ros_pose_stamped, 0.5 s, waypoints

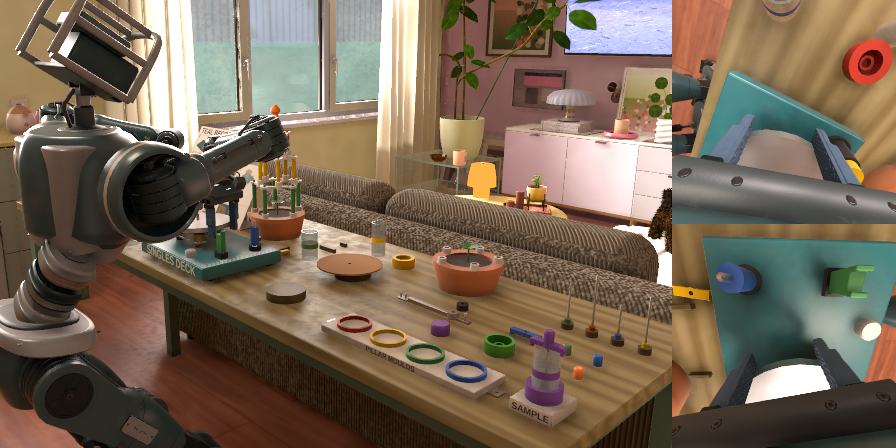R 420 124 89, 0 0 -100, -98 -22 0, 70. L 384 301 91, 0 0 -100, 98 22 0, 70. Base. Camera -532 -1308 562, 66 70 -26, 73 -69 0
right_pose: {position: {x: 0.4201, y: 0.1243, z: 0.0888}, orientation: {x: 0.780, y: -0.626, z: 0.001, w: 0.001}}
right_gripper: {position: 0.0696}
left_pose: {position: {x: 0.3839, y: 0.3010, z: 0.0907}, orientation: {x: -0.626, y: -0.780, z: 0.000, w: 0.001}}
left_gripper: {position: 0.0702}
base: {forward: 0.0000, left: 0.0000, turn_left: 0.000}

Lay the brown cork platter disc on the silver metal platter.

right_pose: {position: {x: 0.4297, y: 0.0851, z: 0.1537}, orientation: {x: 0.769, y: -0.639, z: 0.001, w: 0.000}}
left_pose: {position: {x: 0.4085, y: 0.2585, z: 0.1497}, orientation: {x: -0.650, y: -0.760, z: 0.000, w: -0.001}}
base: {forward: 0.0002, left: 0.0000, turn_left: 0.000}
